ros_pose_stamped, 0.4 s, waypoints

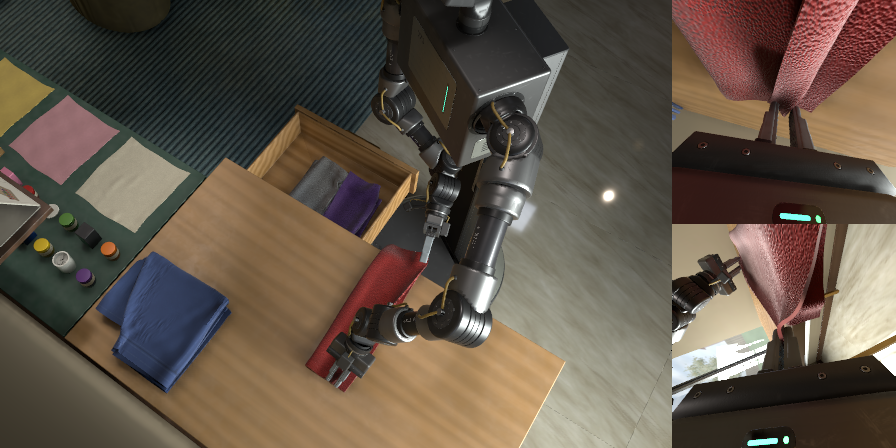R 206 227 826, 60 72 -36, -23 -27 -93, 3. L 562 446 827, 58 24 -78, -50 86 -11, 16. Base. Camera 667 834 2482, -15 -43 -89, -93 37 -3
right_pose: {position: {x: 0.2062, y: 0.2270, z: 0.8263}, orientation: {x: -0.774, y: 0.282, z: -0.194, w: 0.532}}
right_gripper: {position: 0.0029}
left_pose: {position: {x: 0.5625, y: 0.4461, z: 0.8269}, orientation: {x: -0.263, y: 0.905, z: 0.037, w: 0.332}}
left_gripper: {position: 0.0160}
base: {forward: 0.0000, left: 0.0000, turn_left: 0.000}

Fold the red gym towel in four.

right_pose: {position: {x: 0.2059, y: 0.2270, z: 0.8263}, orientation: {x: -0.775, y: 0.281, z: -0.194, w: 0.532}}
right_gripper: {position: 0.0027}
left_pose: {position: {x: 0.5551, y: 0.4556, z: 0.8476}, orientation: {x: -0.263, y: 0.905, z: 0.036, w: 0.332}}
left_gripper: {position: 0.0362}
